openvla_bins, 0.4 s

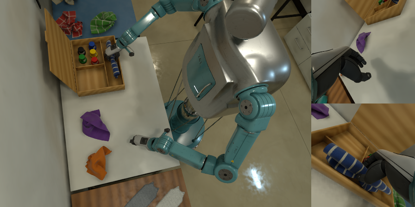R -266 -272 1372, -12 36 93, -98 13 -18, 10, tips 14 31 124, 21 55 125, 5 56 126. L -80 213 1185, -13 37 92, 95 30 1, 30, tips 15 -24 124, 21 -70 125, 4 -70 125. Base. Camera 1275, 12 -36 -92

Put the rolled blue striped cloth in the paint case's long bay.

125 131 135 128 128 128 0 128 128 128 128 128 128 128 128 128 128 128 128 128 128 128 80 128 128 128 128 128 128 128 128 128 128 128 128
